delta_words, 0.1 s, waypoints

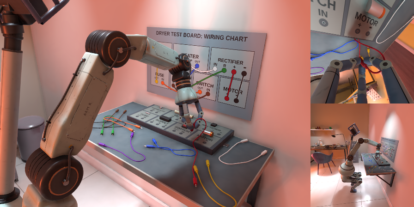R 149 396 785, 20 85 -49, 57 -51 -65, 9, tips 0 -13 145, 11 6 146, -11 5 146. Base. Camera 505, 0 36 93, 100 -1 0

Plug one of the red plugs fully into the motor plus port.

R right 28 down 19 away 34 tipnear 5 cw 11 tipright 9 close 9t500504498i489497494m511497495 B500500500
